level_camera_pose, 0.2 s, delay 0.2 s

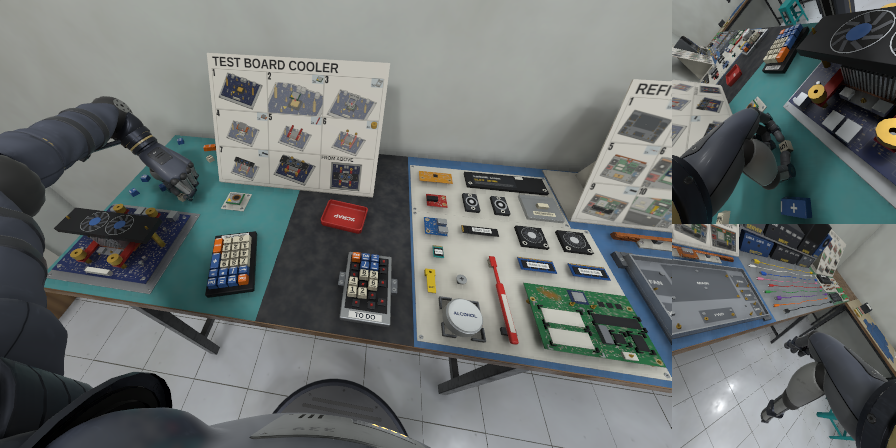R 701 328 -127, 0 100 0, 92 0 39, 96, tips 15 -12 123, 21 106 124, 4 106 125, -13 107 122, -28 104 102. L -396 485 472, 0 100 0, -90 0 44, 6, tips 17 -32 106, 18 -63 108, 6 -44 74, -10 -40 66, -21 -39 60. Base. Camera 1336, 0 78 62, 100 0 0
R675582218500600500592500539096t500500500i500500500m500500500r500500500l500500500 L401621368500600500410500544006t500500500i500500500m500500500r500500500l500500500 B500500500

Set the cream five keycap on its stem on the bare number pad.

L401622368500600501410500544005t500500499i500504500m500500499r500500499l500500499
